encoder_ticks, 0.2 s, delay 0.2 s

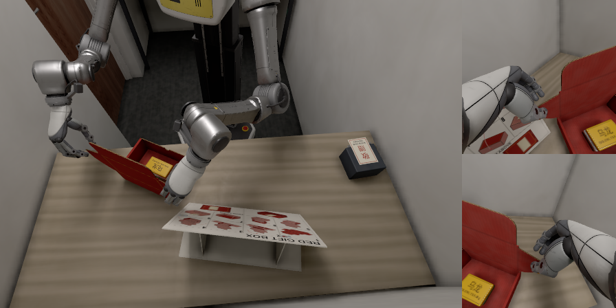R joints 34 21 -27 104 25 -81 53, 691 -93 229, -1 38 -93, 100 -2 -2, 25, tips 15 30 134, 25 71 135, 6 71 135, -11 72 131. L joints 29 29 -13 103 39 -79 36, 697 232 229, -2 -38 -93, -100 2 2, 25, tips 15 -30 134, 25 -71 135, 7 -71 135, -11 -72 131. Torso joints 833. Base. Camera 870 498 899, -44 -19 -88, -39 92 -1
2433,2282,1744,3235,2335,1128,2648,25,15,30,134,25,71,135,6,71,135,-11,72,131,2380,2377,1903,3221,2489,1145,2459,25,15,-30,134,25,-71,135,7,-71,135,-11,-72,131,833,0,0,2048

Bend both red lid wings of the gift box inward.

2421,2267,1723,3210,2309,1164,2642,15,16,36,134,25,65,135,6,66,135,-11,65,131,2367,2360,1887,3205,2466,1174,2455,17,16,-34,134,25,-67,135,7,-66,135,-11,-66,131,833,0,0,2048
